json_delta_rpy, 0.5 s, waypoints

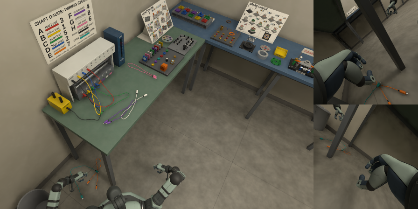R 390 -304 302, 4 42 -91, 67 66 34, 13, tips 14 21 91, 14 58 92, 5 37 63, -8 34 55. L 391 302 301, 4 -41 -91, -67 67 -33, 14, tips 14 -21 90, 14 -58 92, 5 -37 62, -8 -34 56. Base. Camera -254 -68 2106, 60 -15 -79, -14 -99 8

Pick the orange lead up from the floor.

{"right": {"position": {"x": -0.3, "y": -0.1, "z": -0.8}, "thumb": {"thumb_x": -0.5, "thumb_y": -0.7, "thumb_z": -0.1}, "index": {"index_x": 0.0, "index_y": -0.1, "index_z": 0.0}, "middle": {"middle_x": -0.3, "middle_y": -0.4, "middle_z": 0.6}, "ring": {"ring_x": 0.0, "ring_y": 0.0, "ring_z": 0.1}}, "left": {"position": {"x": 16.2, "y": -25.5, "z": -108.7}, "rotation": {"roll": 0.3, "pitch": 14.3, "yaw": -28.5}, "grip": 0.16, "thumb": {"thumb_x": 0.0, "thumb_y": 0.1, "thumb_z": 0.0}, "index": {"index_x": -0.1, "index_y": 0.1, "index_z": -0.5}, "middle": {"middle_x": 0.0, "middle_y": -0.2, "middle_z": 0.2}, "ring": {"ring_x": 0.0, "ring_y": 0.2, "ring_z": 0.0}}, "base": {"forward": 0.1, "left": 0.0, "turn_left": 0.0}}
